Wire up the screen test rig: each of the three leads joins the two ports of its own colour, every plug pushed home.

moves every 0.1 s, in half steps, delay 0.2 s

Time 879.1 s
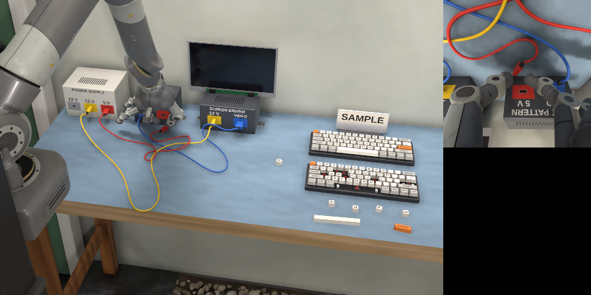C536 R455737616510592538404499527017t500482676i530626655m500522678r470623658e436591537

R500514500r500507494
R501514502
hold
R500502500r500499500
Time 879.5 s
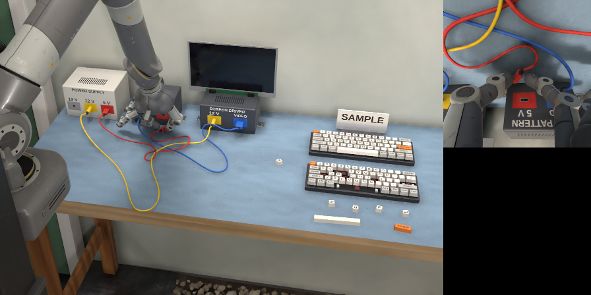C536 R455741616511593536404500529017t500482676i530626655m500522678r470625657e435593541

Rr500498502
hold
Rt500506500m500490501r500499501
Rm500482493r500499501
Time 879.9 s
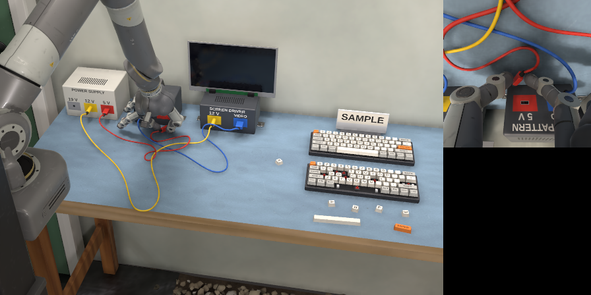C536 R455742616511593536404500529017t500482676i530626655m500522678r470627654e435593542

Rt500505500m500482493
Rt500503500m500482492
Rt500506499m500482491
Rt500509498
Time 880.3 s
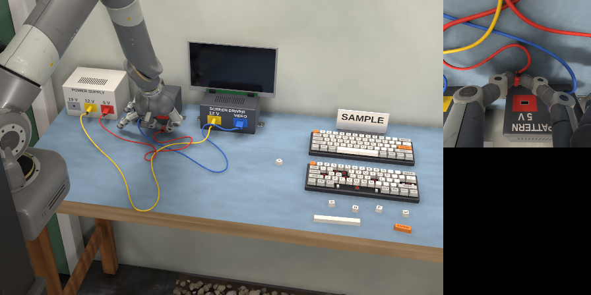C536 R455742616511593536404500529005t500484676i530626655m500512676r470626655e435593542

Rt500513497
R500502500t500516495
Rt500518493
Rt500519491
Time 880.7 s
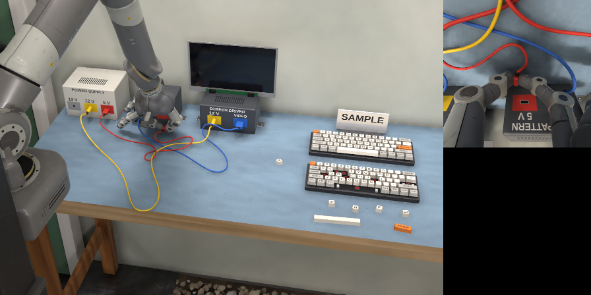C536 R455742616511593536404500529003t500484677i530626655m500511675r470626655e435593542

hold
hold
hold
R499490494
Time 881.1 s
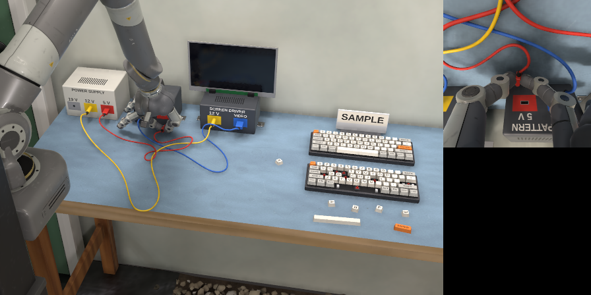C536 R455742616511593536404500529003t500488676i530626655m500514676r470626655e435593542

R497480488
R497472480
R498468473500502500500
R499460461500506500500
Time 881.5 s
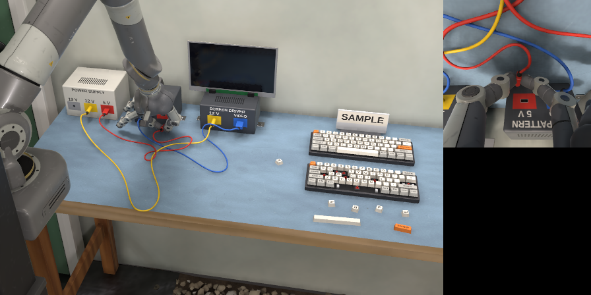C536 R455740615511593536404500529002t500488676i530626655m500514676r470626655e435591540

R504454450500512500500
R521464450498522501500
R535480455498530501500
R540492459497534499500
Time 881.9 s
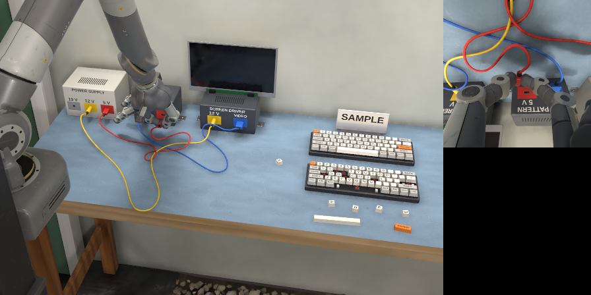C536 R455731607513593536406500534002t500488676i530626655m500514676r470626655e431583532

R541492460497536499500
R541492460498536501500
R544494461498536501500
R542496462498536501500
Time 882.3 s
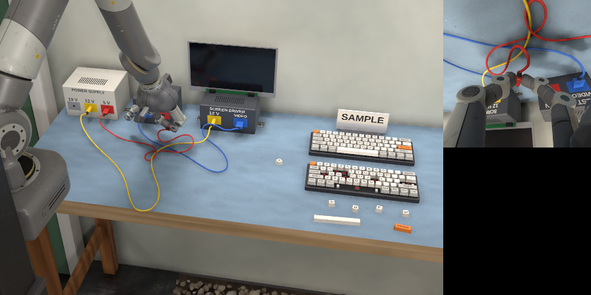C536 R463728597521593530418500557002t500488676i530626655m500514676r470626655e426579531

R541494463497536499500
R542496462499536498500
R542498462500534500500
R541500460498534501500
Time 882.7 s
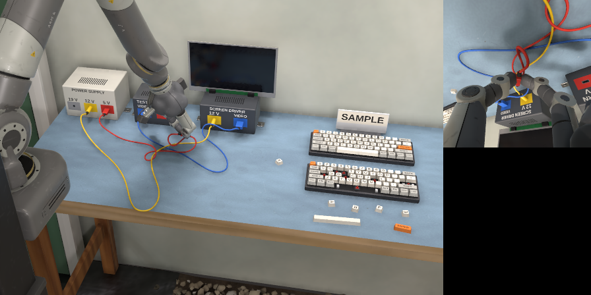C536 R473727588527593523437500577002t500488676i530626655m500514676r470626655e424578531

R544500461497536499500
R541502463498536501500
R541502463500534500500
R544502461500536500500
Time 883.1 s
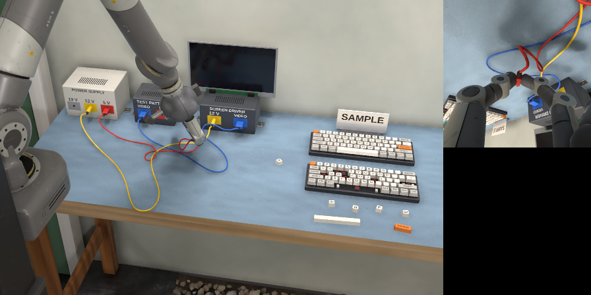C536 R483726579532594514460500592002t500488676i530626655m500514676r470626655e423578532

R542504462498536501500
R542508462498534501500
R542510462500534500500
R544510461500536500500
